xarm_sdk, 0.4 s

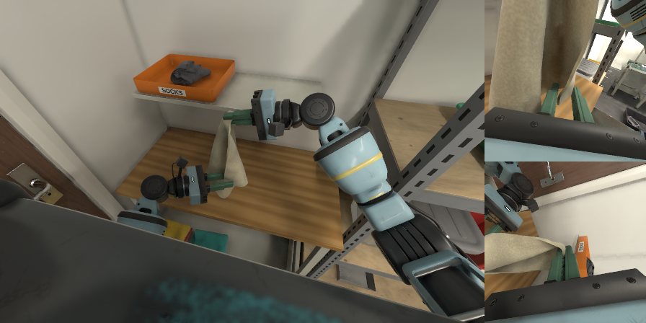R 480 161 1155, -2 97 -23, -1 23 97, 3. L 433 160 958, 52 -84 -15, -85 -52 -1, 24. Base. Head 15 47. Camera 86 21 1443, 66 18 -73, 26 -97 0
right.set_servo_cartesian([480.4, 160.9, 1155.1, 103.4, 0.2, -178.8])
right.set_gripper_position(23)
left.set_servo_cartesian([433.3, 159.7, 958.0, -177.3, -81.4, -61.3])
left.set_gripper_position(189)
base.move(0.0, 0.0, 0.0)
head.move(15.0, 47.1)

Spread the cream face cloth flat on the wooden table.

right.set_servo_cartesian([480.2, 161.1, 1155.3, 103.4, 0.3, -178.8])
right.set_gripper_position(29)
left.set_servo_cartesian([433.2, 159.7, 958.0, -177.3, -81.3, -61.2])
left.set_gripper_position(142)
base.move(-0.1, 0.0, 0.0)
